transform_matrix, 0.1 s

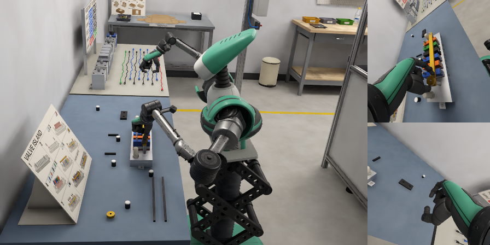R 380 -419 224, 0 2 -100, 100 0 0, 16, tips 17 25 106, 17 68 108, 7 44 74, -10 40 66, -21 39 59. L 403 119 108, 1 -1 -100, -33 94 -1, 10, tips 1 -30 125, 29 -65 125, 7 -45 70, -10 -42 62, -21 -41 56. Base. Camera 421 1564 897, -11 -89 -44, -99 9 7
right matrix: 0.002 1.000 0.003 0.380 1.000 -0.002 0.016 -0.419 0.016 0.003 -1.000 0.224; gripper: 0.016; thumb: 0.017 0.025 0.106; index: 0.017 0.068 0.108; middle: 0.007 0.044 0.074; ring: -0.010 0.040 0.066; little: -0.021 0.039 0.059
left matrix: -0.944 -0.330 0.005 0.403 -0.330 0.944 -0.006 0.119 -0.003 -0.008 -1.000 0.108; gripper: 0.010; thumb: 0.001 -0.030 0.125; index: 0.029 -0.065 0.125; middle: 0.007 -0.045 0.070; ring: -0.010 -0.042 0.062; little: -0.021 -0.041 0.056
base: 0.000 0.000 0.000

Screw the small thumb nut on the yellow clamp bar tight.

right matrix: 0.002 1.000 0.004 0.379 1.000 -0.002 0.016 -0.418 0.016 0.004 -1.000 0.224; middle: 0.007 0.044 0.073
left matrix: -0.944 -0.330 0.005 0.402 -0.330 0.944 -0.006 0.120 -0.003 -0.008 -1.000 0.109; gripper: 0.018; thumb: 0.017 -0.025 0.125; index: 0.015 -0.070 0.125
